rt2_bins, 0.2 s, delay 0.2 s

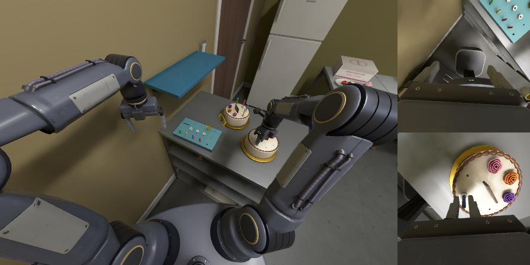R 422 -390 122, 0 0 -100, 45 -89 0, 19. L 424 137 309, 0 0 -100, 0 -100 0, 110. Base. Camera 49 -11 695, 63 -9 -77, -13 -99 0

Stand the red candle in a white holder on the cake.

0 128 128 149 128 128 128 210 128 128 128 128 128 128 0 128 128 128
